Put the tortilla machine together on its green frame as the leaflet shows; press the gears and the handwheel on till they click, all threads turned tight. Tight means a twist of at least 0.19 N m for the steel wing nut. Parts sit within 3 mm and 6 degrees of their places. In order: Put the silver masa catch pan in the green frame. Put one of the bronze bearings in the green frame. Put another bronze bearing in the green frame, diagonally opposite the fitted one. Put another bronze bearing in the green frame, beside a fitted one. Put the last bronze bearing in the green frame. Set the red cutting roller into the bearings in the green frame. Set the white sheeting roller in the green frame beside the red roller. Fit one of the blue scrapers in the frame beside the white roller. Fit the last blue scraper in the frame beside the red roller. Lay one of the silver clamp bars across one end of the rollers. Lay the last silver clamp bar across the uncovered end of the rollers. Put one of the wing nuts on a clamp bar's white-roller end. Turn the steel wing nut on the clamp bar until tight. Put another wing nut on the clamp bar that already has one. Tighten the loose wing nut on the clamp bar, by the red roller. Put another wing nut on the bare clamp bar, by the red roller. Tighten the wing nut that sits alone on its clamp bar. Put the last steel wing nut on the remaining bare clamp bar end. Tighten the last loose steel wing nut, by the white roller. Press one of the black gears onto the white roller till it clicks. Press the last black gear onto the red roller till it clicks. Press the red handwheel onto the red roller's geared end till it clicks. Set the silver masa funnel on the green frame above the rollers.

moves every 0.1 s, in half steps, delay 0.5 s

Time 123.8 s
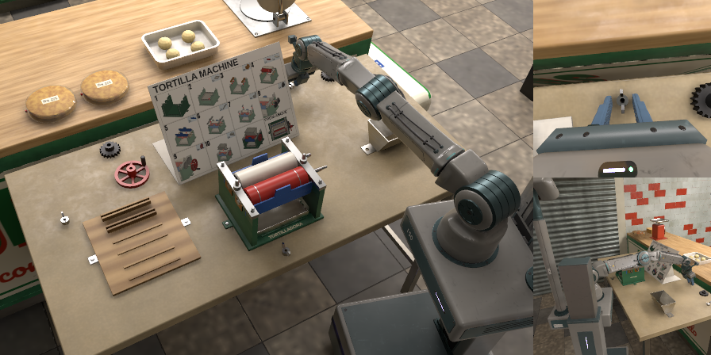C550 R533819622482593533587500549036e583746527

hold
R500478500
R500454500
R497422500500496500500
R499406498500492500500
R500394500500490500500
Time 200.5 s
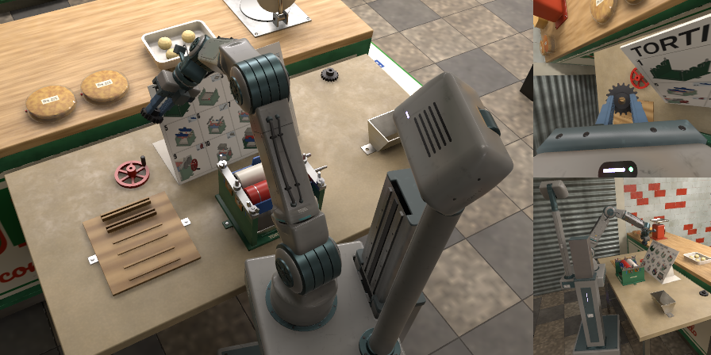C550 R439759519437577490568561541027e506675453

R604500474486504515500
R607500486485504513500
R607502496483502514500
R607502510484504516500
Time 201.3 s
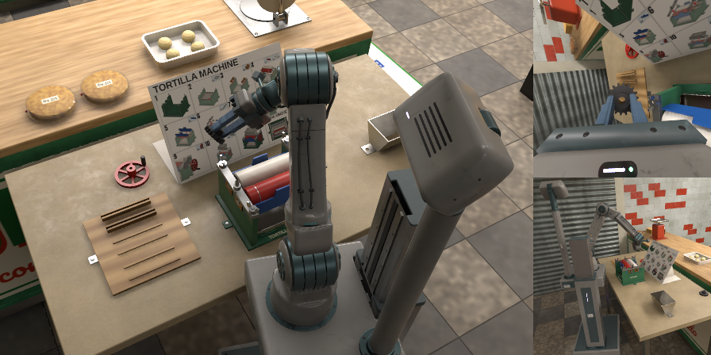C550 R482760504421559482555581523027e526668448

R604502530488504514500
R602502531488504514500
R601504529486506515500e571552543
R598518529484506516500e596560536
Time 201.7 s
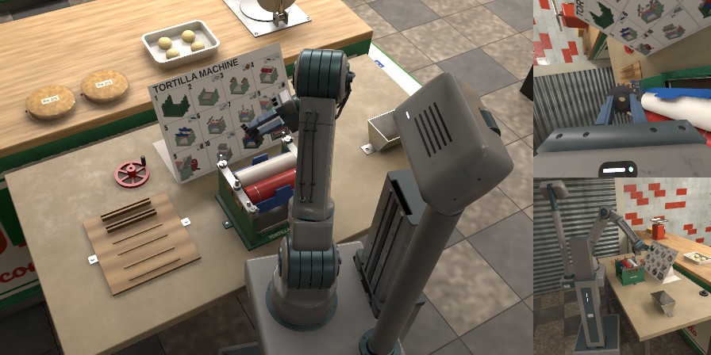C550 R505760506415548479546588512027e534673458

R592534526484506519500e611570530
R571560521484506519500e612582524
R546582514484506519500e593590525
R522594507484506516500e561590531
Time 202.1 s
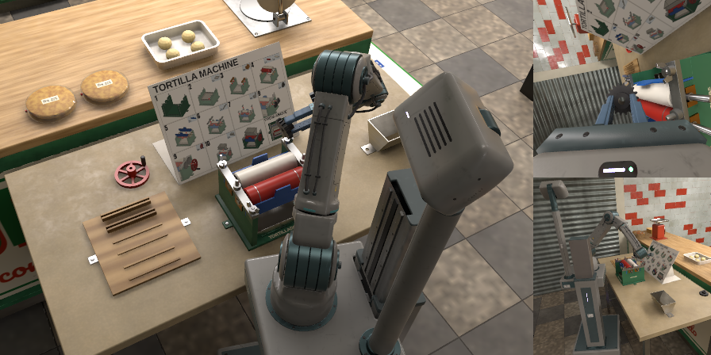C550 R527760512410536477537593502027e545683468

R507592503485506513500
R498574501490504510500
R497550500495504506500
R499524498
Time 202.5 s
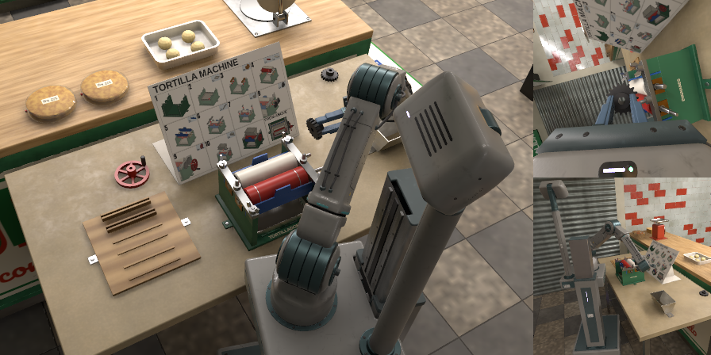C550 R546767517405522477524596490027e567697475

R499508498
hold
hold
hold
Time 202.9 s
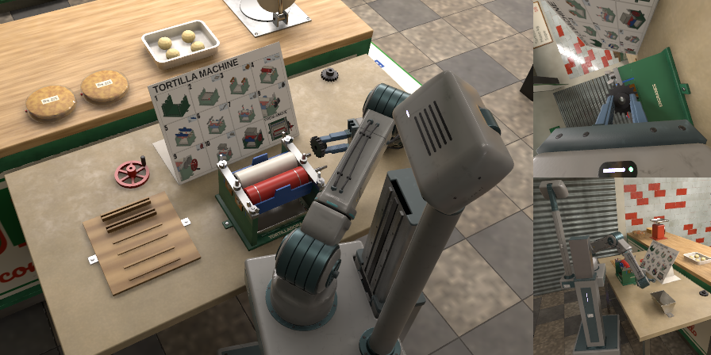C550 R549786518403509479513597479027e577715481

R489500491497498500500
R477502484
R470502482499498498500
R474500484
R486500490
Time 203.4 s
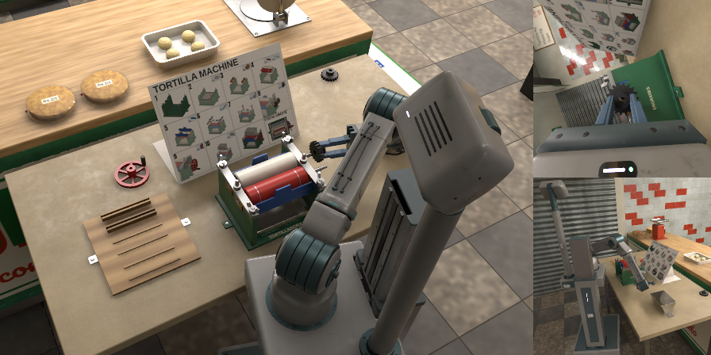C550 R549789518402508480512597478027e578718481

R495500496
hold
hold
R492500496
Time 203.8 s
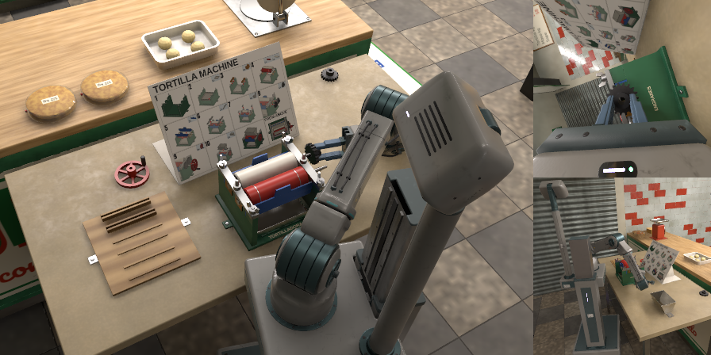C550 R545790516403508479513596477027e576716482

R486500490
R481500487
R479500488
R480500489
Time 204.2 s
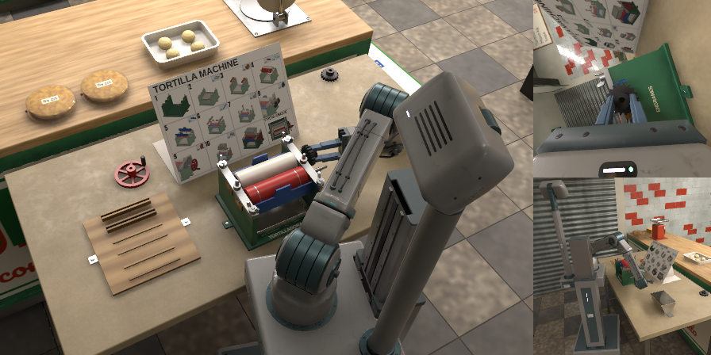C550 R543790515403508479513596477027e575715481

R482500488
R485500489
hold
hold
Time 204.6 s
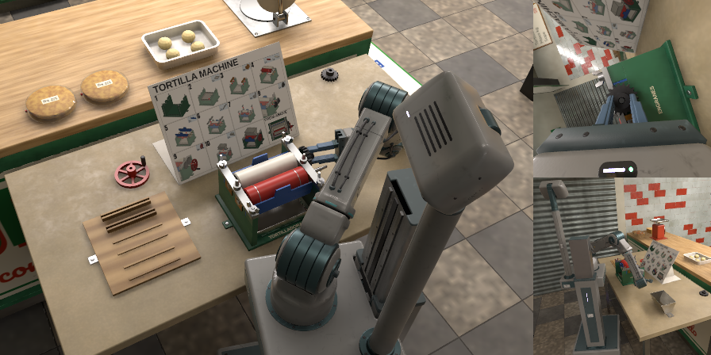C550 R540790513403508479513596477027e574713481

R492500496
R497500500
R504500502
R509500506
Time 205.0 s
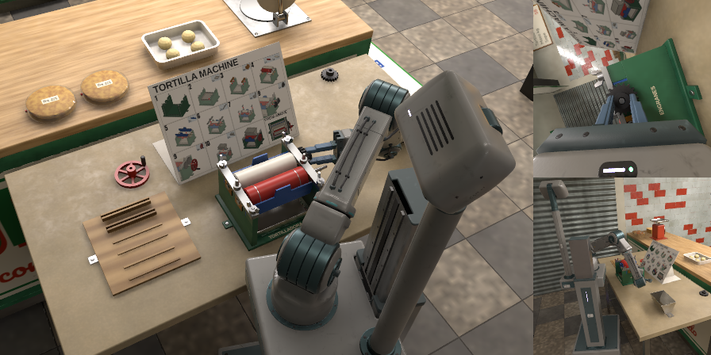C550 R539789512402508480513597477027e573712481

R509500506
hold
R506500501
hold
hold
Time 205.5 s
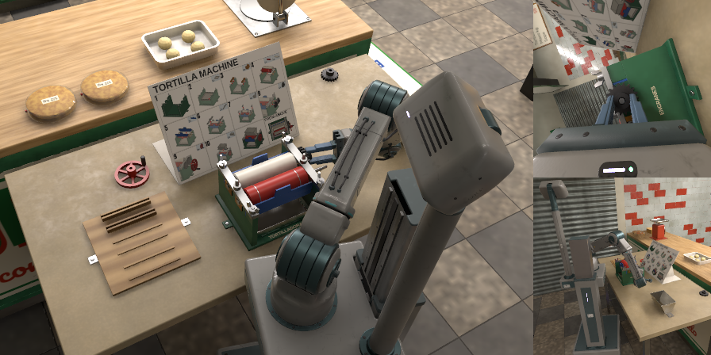C550 R539789512403508479513596477027e573712481

R502500499
R498500497500500500513
hold
hold
R497500500
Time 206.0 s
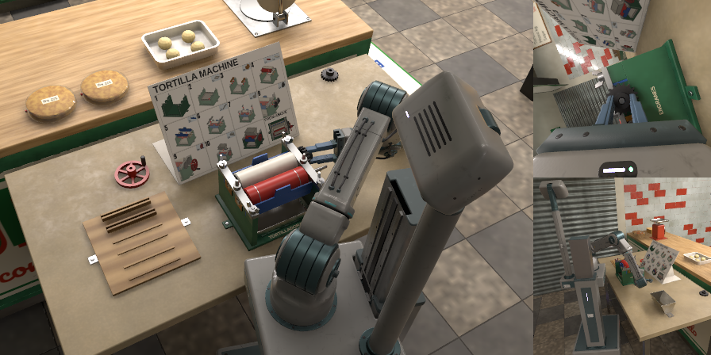C550 R540789513403508479513596477027e574713481

hold
hold
R514500510
R530494518
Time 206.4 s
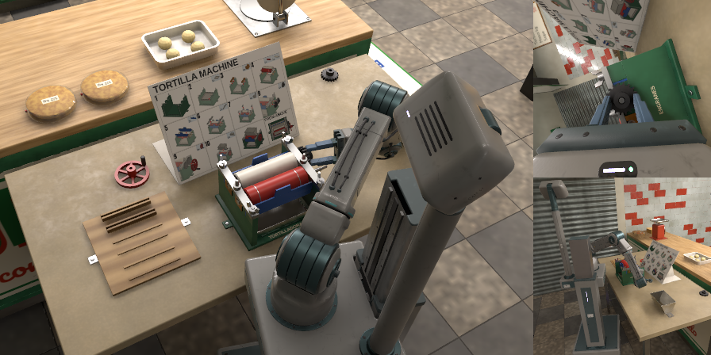C550 R540789513403508479513596477040e574713481

R533466519
R524436513
R512416506e512450465
R505412504e513446459
R503428500
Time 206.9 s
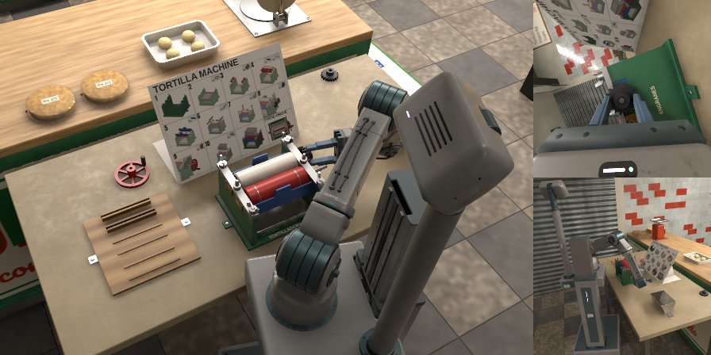C550 R541789513403508479513596477040e574713481

R498452501
R498478501
R500492500
hold
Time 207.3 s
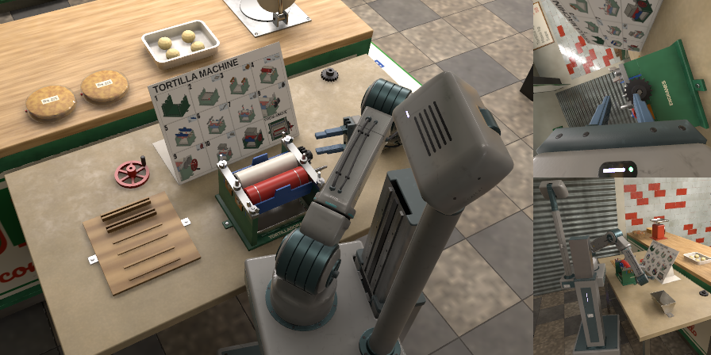C550 R545778516403509479513596477040e575708477

hold
hold
B493500507
B482500521
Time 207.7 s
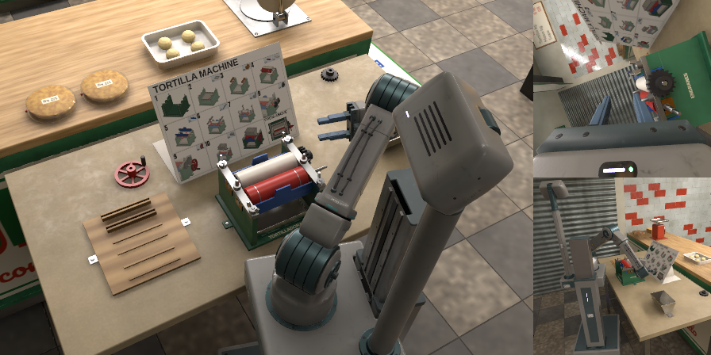C550 R546767516403509479513596477040e575701473

B469499538
B457498552
R498500501 B448497562
B442496568
B438496572
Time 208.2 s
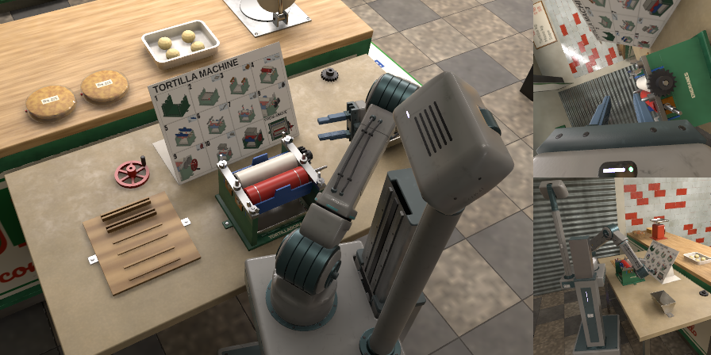C550 R546767516403509478513596477040e576701473

B437496573
B438496571
B443496567
B451497557
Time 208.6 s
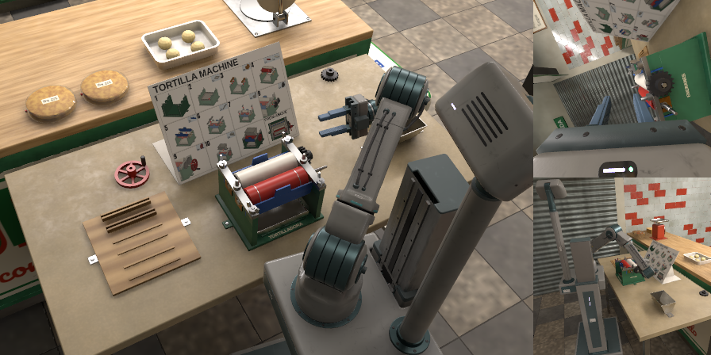C550 R547767520407508465516596479040e582701481

B461498545
B472499530
B485499516
R502500499 B496499501
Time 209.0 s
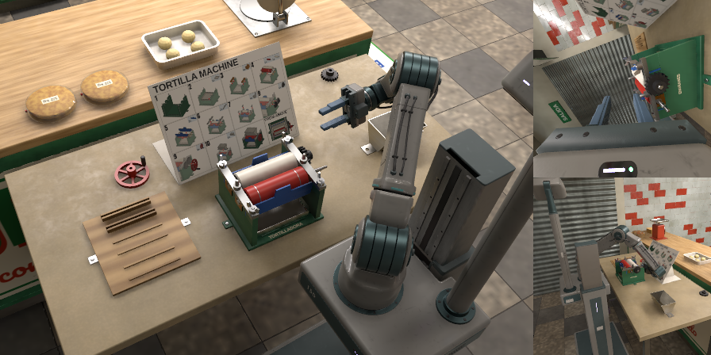C550 R548767526416508446520596483040e591701496

B501499487
B501499473
B500499459
B500499447
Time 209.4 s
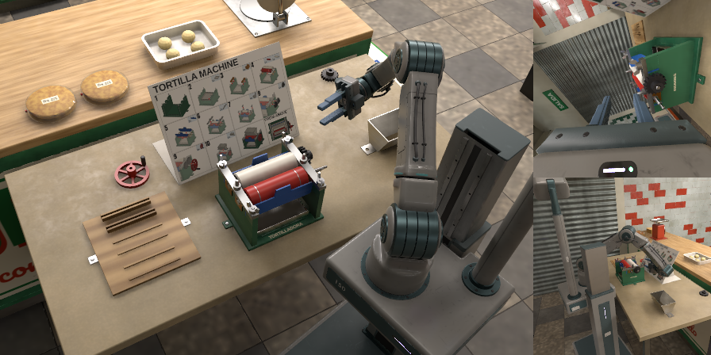C550 R548767530425508434523596486040e595701506

B500499437
R501500502 B500499430
B500499425
B500499423
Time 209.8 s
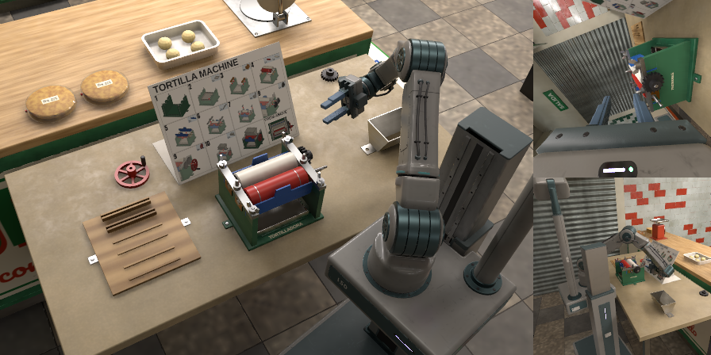C550 R552767532423508436522596486040e598701507

B499499424
B499499429
B499499435
B500499444
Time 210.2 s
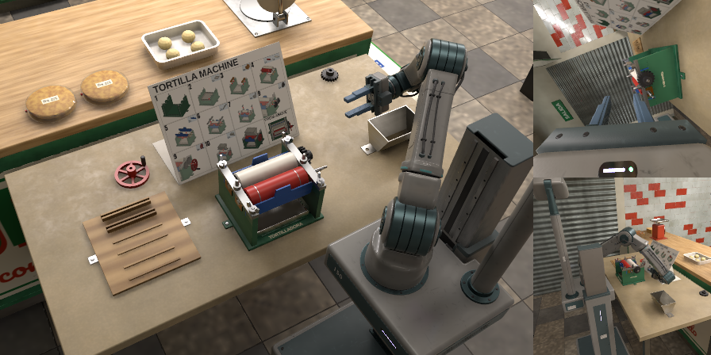C550 R569767539413508451519596482040e610701507

B500499456
R499500498 B500499470
B499499485
R497500500
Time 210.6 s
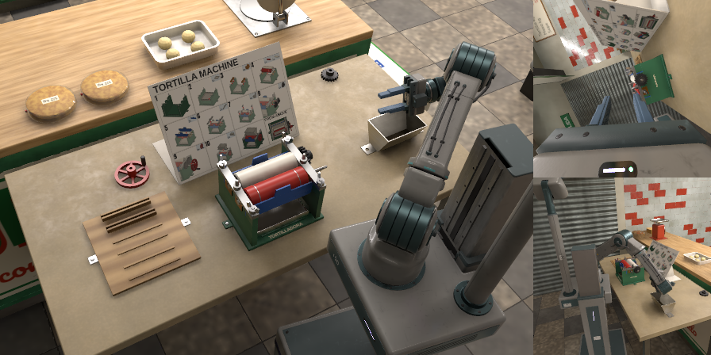C550 R593767544405508471515596478040e625701503

hold
hold
hold
hold
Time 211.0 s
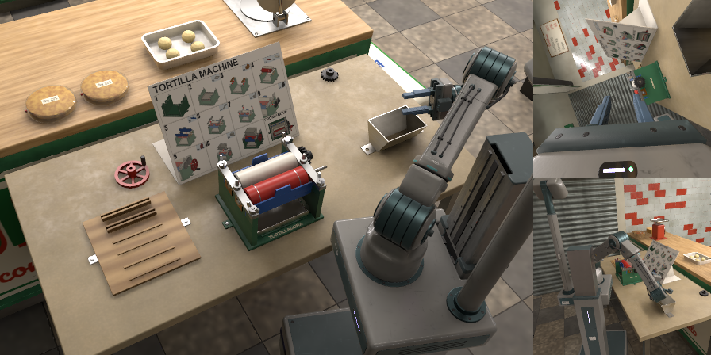C550 R608767544402508485512596476040e634701499

R490508517504502492504 B500500500
R479516537507504483500
R467524555512504475500
R464530564514506471500
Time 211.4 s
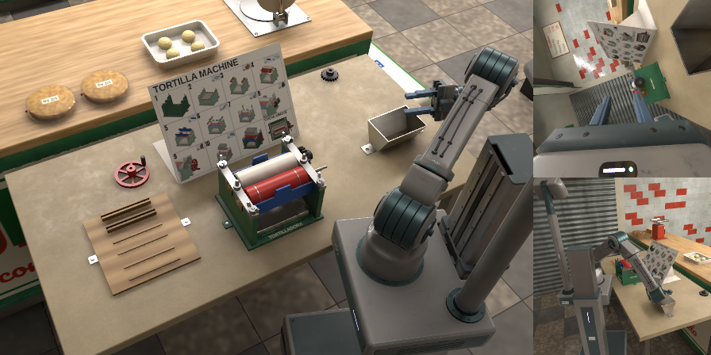C550 R608767544401508485512596476040e635701499

R460530569516506467500
R462530571516508467500
R462530571516508467500
R463532570516508467500
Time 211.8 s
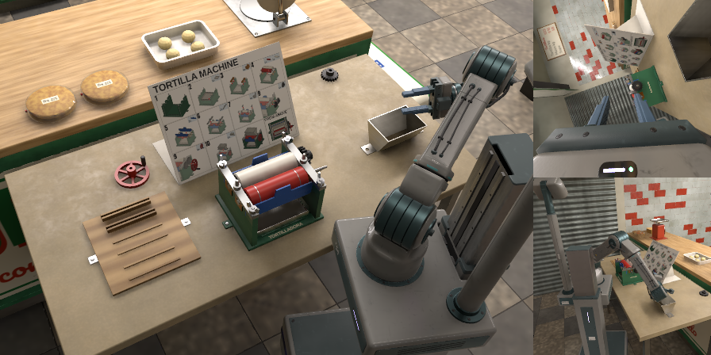C550 R606769548402515487517596479044e633700500

R462530571516508467500
R463530572516508467500
R464530571516506467500
R466530570516506467500
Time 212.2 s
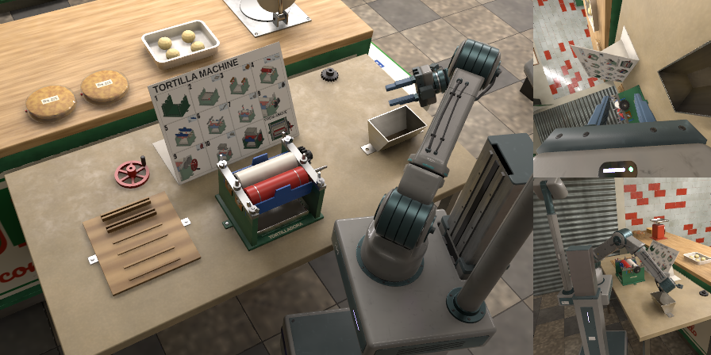C550 R599775562408538493538592487044e624699504

R464528571516508467500
R464528571517508469500
R464528571517506469500
R467528572516508467500
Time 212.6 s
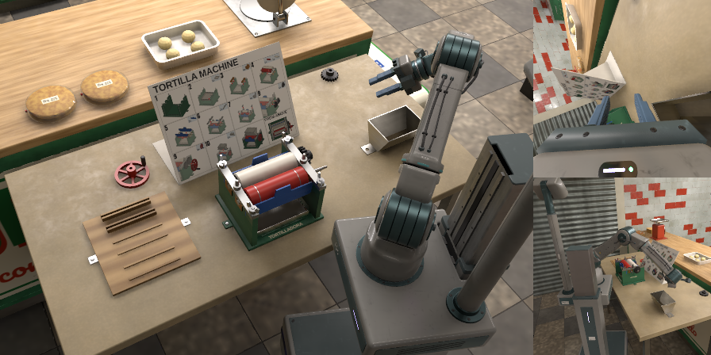C550 R591781578419559503559581494044e614698508

R466528570516508467500
R468528569516506467500
R469526571516506467500
R467526572516508467500
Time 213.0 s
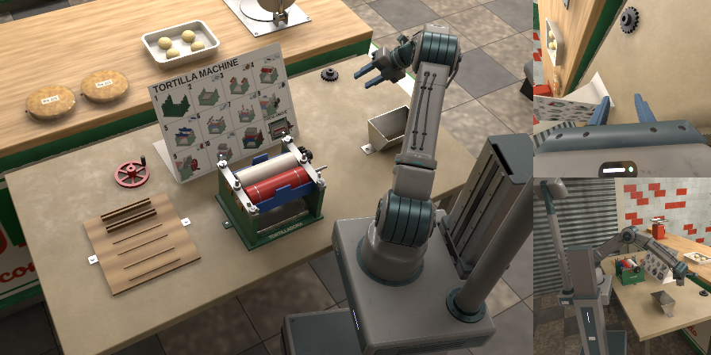C550 R584788593436575514576565500044e603699512

R468528569516508467500
R471530567516508467500
R475534562516508467500
R479536554516506467500
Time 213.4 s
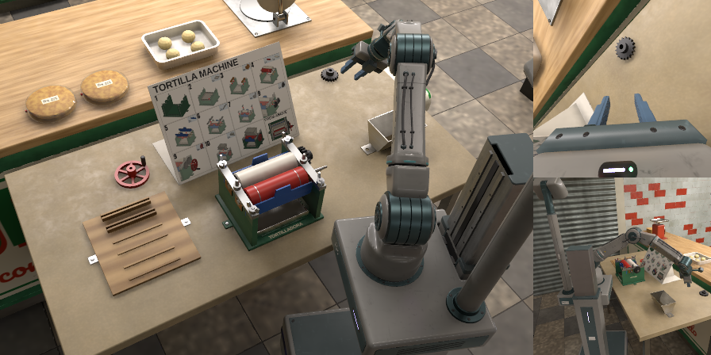C550 R578793607454585524588547502044e591704516

R486538536515504472500
R494534519512504479500
R500520507506504488500
R501508502
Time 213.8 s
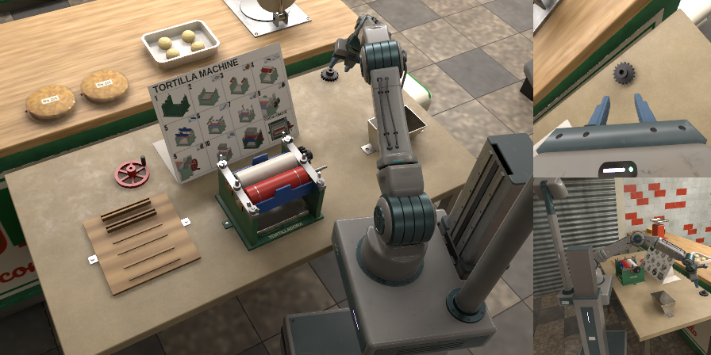C550 R571799624480591537598522500044e576714521

hold
hold
hold
R502512506
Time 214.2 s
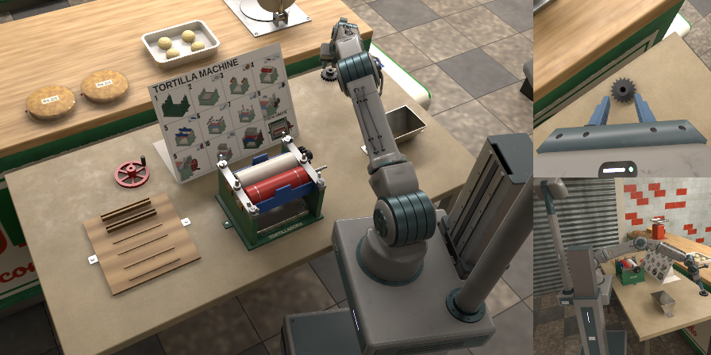C550 R568806633499589546600502498044e565725523

R502524513
R503534518
R501532516
R502528513
